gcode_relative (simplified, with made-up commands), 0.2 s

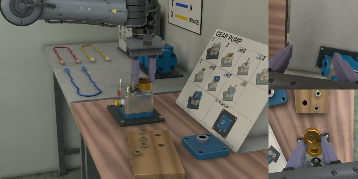R 327 -173 165, 0 -1 -100, -100 2 0, 37. L 479 282 215, 0 0 -100, 0 100 0, 94. Base. Camera -37 -1259 500, 28 91 -31, 96 -29 0

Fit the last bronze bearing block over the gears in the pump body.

T1 G91 G1 X4.6 Y46.2 Z12.8 A0.0 B0.0 C0.0 S0.2
